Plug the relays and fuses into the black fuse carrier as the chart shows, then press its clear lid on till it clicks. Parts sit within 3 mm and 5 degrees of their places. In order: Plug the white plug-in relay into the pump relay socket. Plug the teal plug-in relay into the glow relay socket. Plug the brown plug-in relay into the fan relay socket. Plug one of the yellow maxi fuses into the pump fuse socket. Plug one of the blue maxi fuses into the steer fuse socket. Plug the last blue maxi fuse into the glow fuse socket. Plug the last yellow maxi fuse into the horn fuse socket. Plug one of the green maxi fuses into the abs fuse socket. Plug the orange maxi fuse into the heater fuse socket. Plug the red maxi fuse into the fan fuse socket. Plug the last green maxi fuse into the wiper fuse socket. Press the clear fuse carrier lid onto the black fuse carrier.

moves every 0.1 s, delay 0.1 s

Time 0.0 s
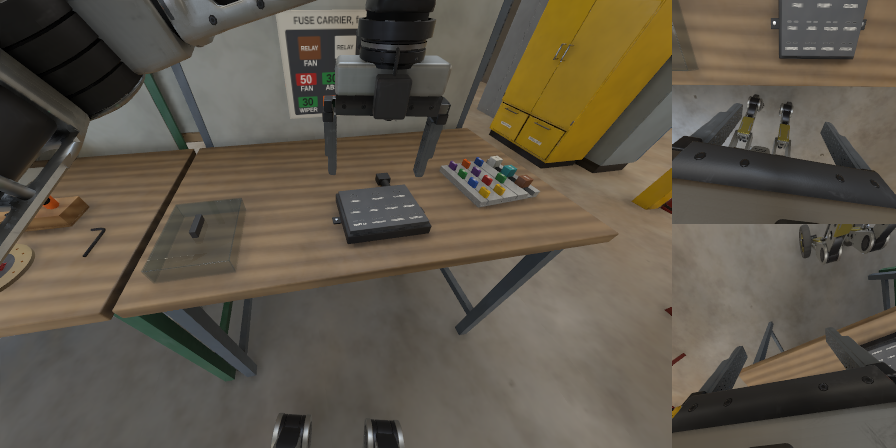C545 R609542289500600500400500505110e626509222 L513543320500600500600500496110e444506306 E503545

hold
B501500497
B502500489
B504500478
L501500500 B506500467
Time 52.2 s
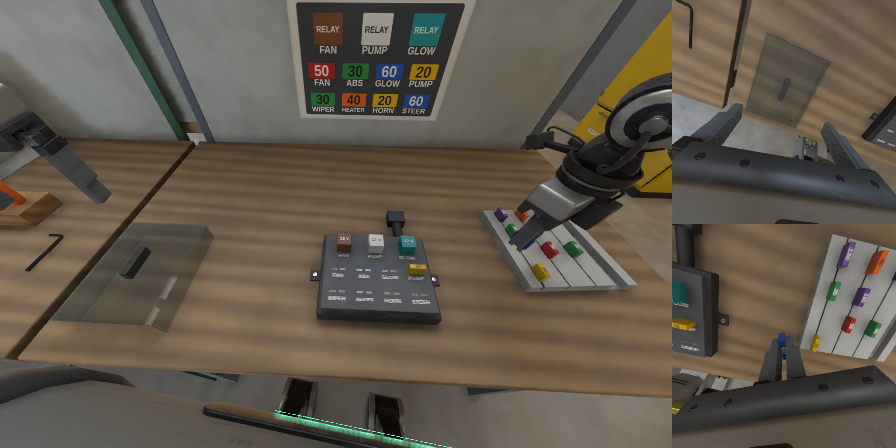C549 R578579307500600500589500546008e624534252 L406551304500600500599500511110e370528250 E509550

R476500490500481500500e496499509
R476500490500481500500e495499511
R475501490499481500500
R475500491499481500500
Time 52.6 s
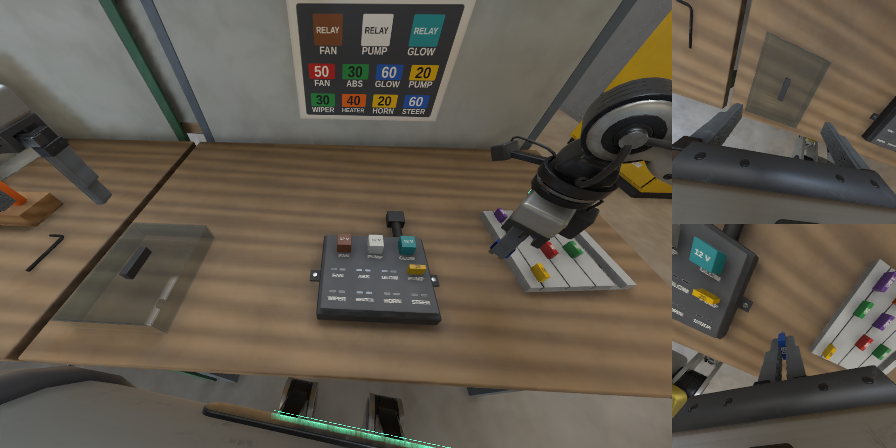C549 R567579303500600500572499569008e622533256 L406551304500600500599500511110e370527250 E509550

R475499491500481501500
R476500490500481501500
R476501490500481500500
R475501490500481500500
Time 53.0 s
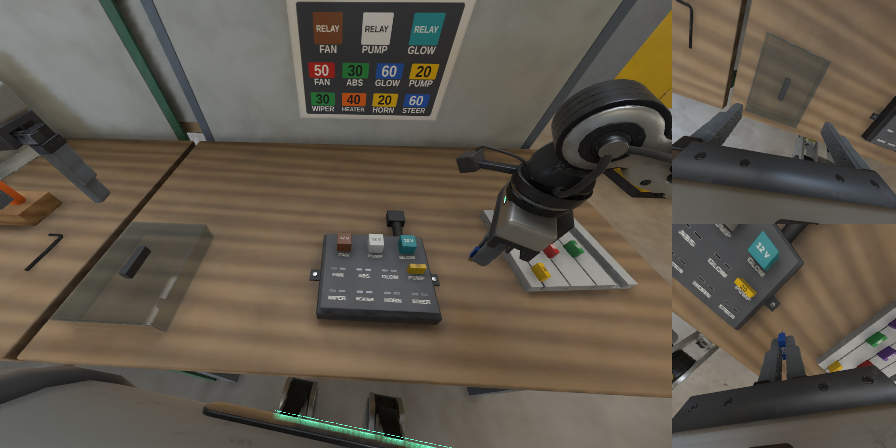C549 R557578299500600500550500587008e619534262 L406550304500600500599500511110e370528250 E509550

R475501490500482500500
R476503490500482500500
R476504490500481500500
R475507490499481500500
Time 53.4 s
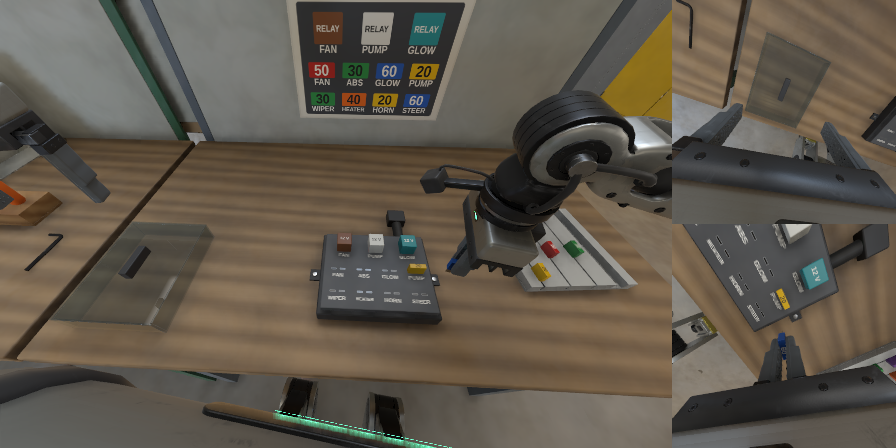C549 R546579295500600500524500597008e614535269 L406551304500600500599500511110e370528250 E509550

R475511490500484500500
R479517492500490501500
R485520494
R493514497
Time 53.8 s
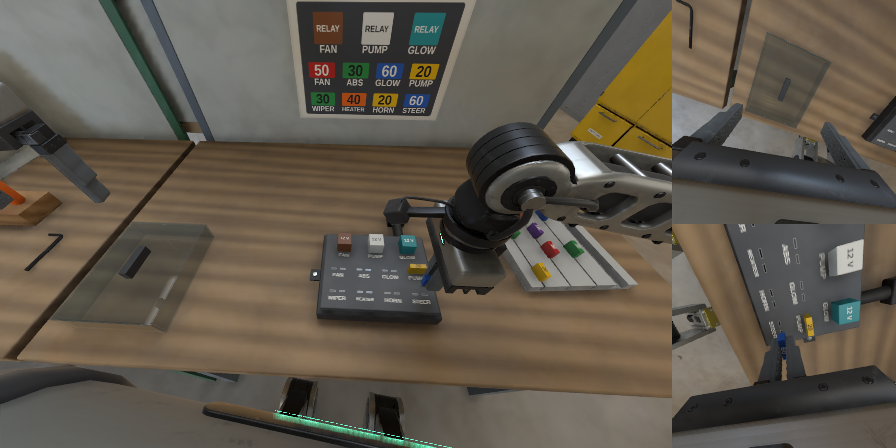C549 R537585291500600500504500600008e607538277 L406551304500600500599500511110e371528250 E509550

R497505499
hold
hold
R501503500
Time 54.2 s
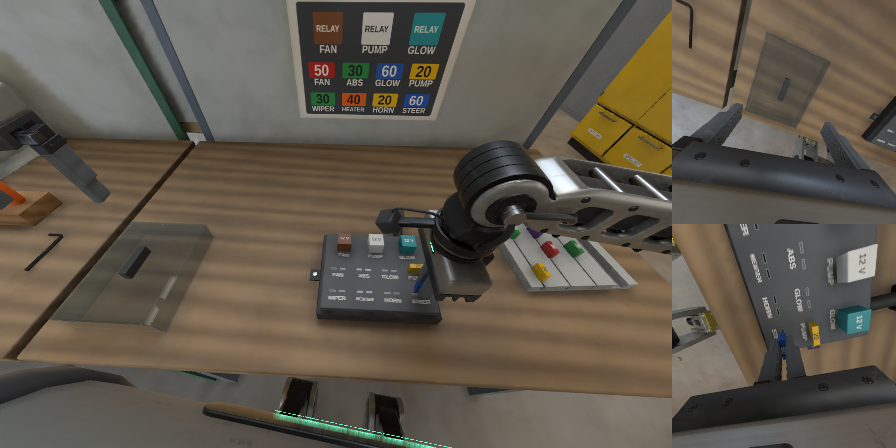C549 R535587290500600500504500600008e606541277 L406551304500600500599500511110e370528250 E509550

R501506500
R500508500
R500509500
R500506500
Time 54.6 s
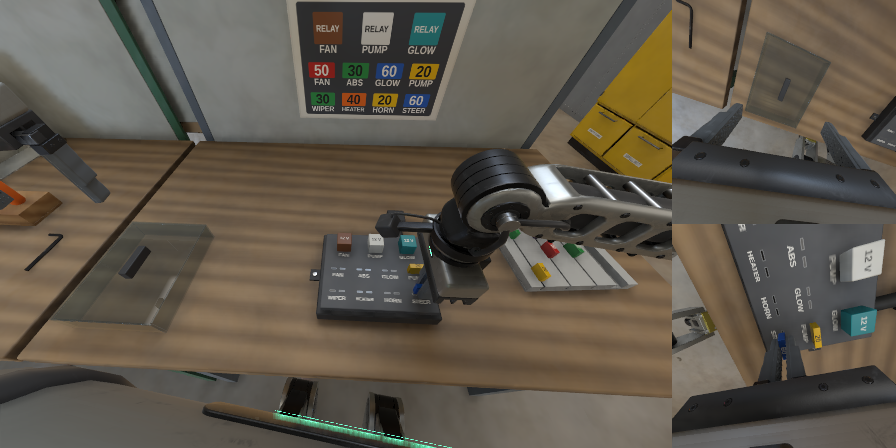C549 R535590290500600500505500600008e606542277 L406551304500600500599500511110e370528250 E509550

R500504500
hold
hold
R500506500
R500510500
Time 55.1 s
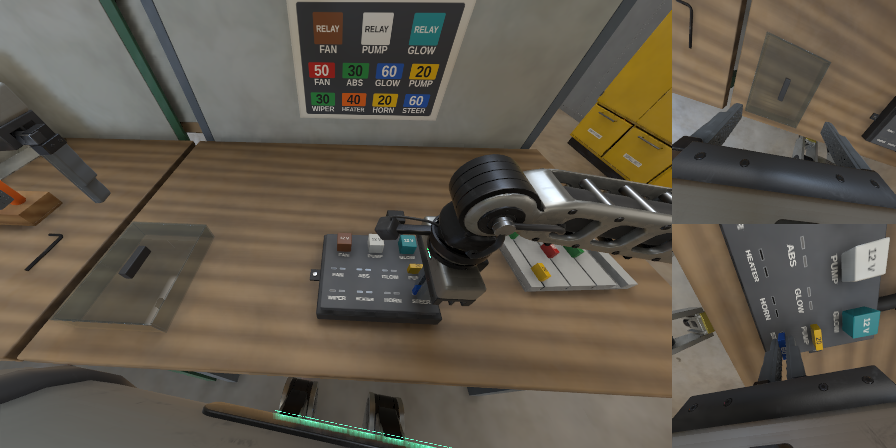C549 R536591291500600500505500600008e606543277 L406551304500600500599500511110e370528250 E509550

R500512500
R500512500
R500504500
R500499500
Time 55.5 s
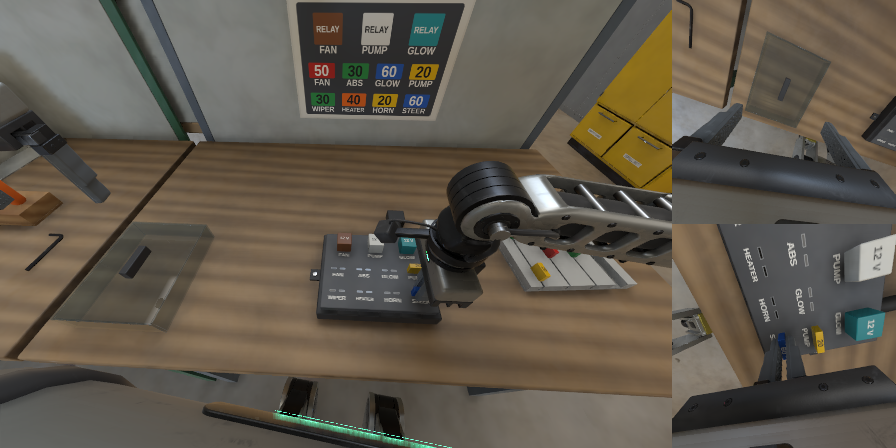C549 R536593291500600500504500600008e606544277 L406551304500600500599500511110e371528251 E509550

R500498500
hold
hold
hold
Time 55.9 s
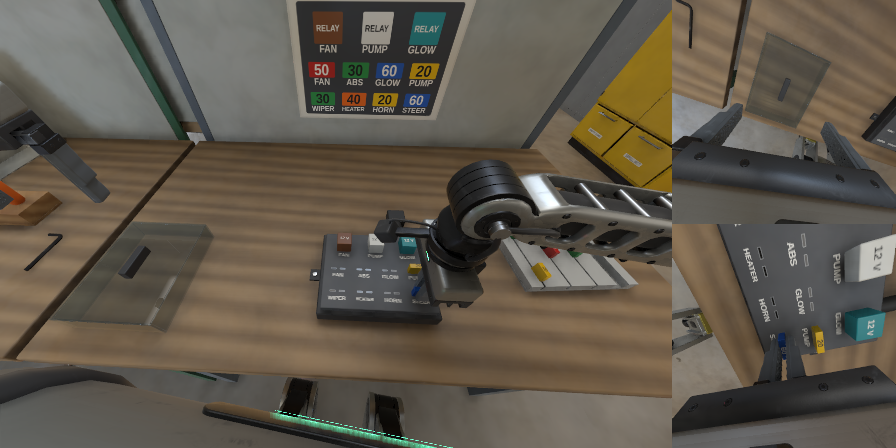C549 R535592290500600500505500600008e606543276 L406550304500600500599500511110e370528250 E509550

R500498500500500500521
hold
hold
hold
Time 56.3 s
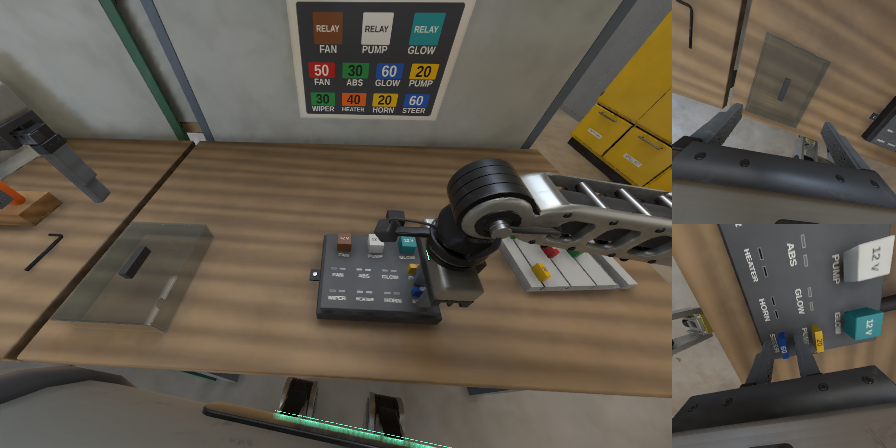C549 R535592291500600500505500600029e606543277 L406550304500600500599500511110e370528250 E509550

R501498500
R506484503500502500500
R514471508500504500500e508480495
R524475514500510500500
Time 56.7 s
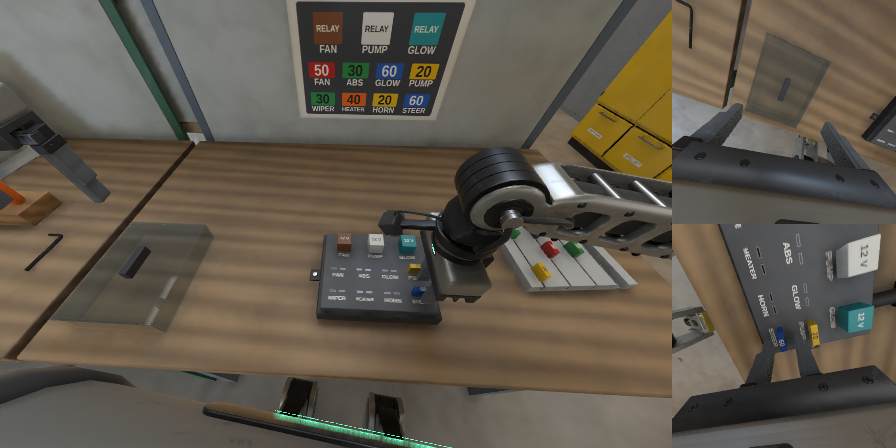C549 R537587291500600500506500600029e607542276 L406551304500600500599500511110e370528250 E509550

R532486519500516500500
R536494521500520500500
R537497522500520499500
R537499522500520499500
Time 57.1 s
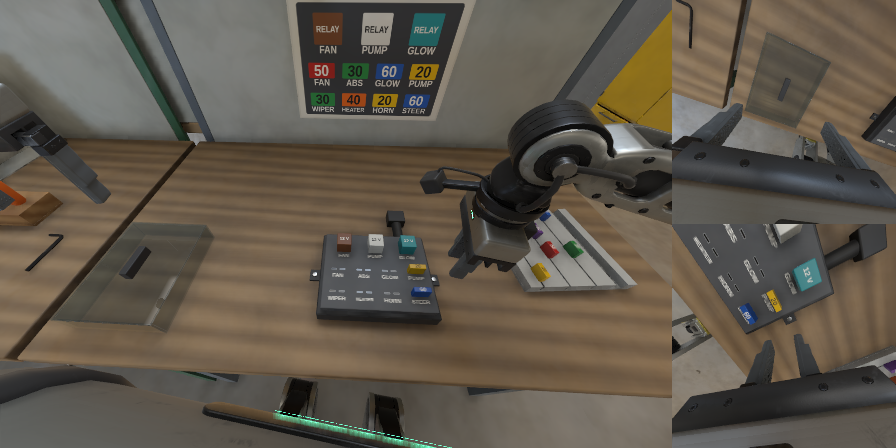C549 R551582300500600500530500595029e614536269 L406551304500600500599500511110e370528250 E509550

R537500522500519500500
R537500522500519500500
R536500521500519500500
R536500521500520499500
